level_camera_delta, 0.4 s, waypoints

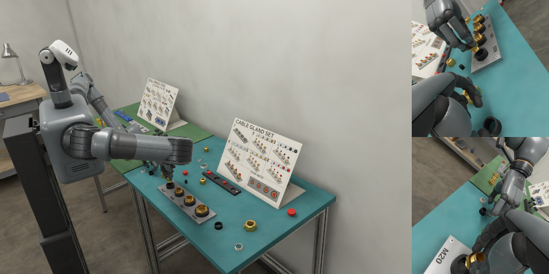R -261 885 1358, 0 100 1, -59 -1 81, 11, tips 16 33 123, 25 61 124, 6 61 124, -14 43 56. L -374 927 1508, 0 100 1, -83 0 56, 19, tips 18 -22 107, 26 -71 109, 6 -44 75, -13 -40 67. Base. Camera 959, -4 45 89, 100 9 0

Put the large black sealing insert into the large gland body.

R498519497501501501489t501514495i499493498m500494497r500499500 L499524501t500500500i500500500m500500500r500500500 B500500500
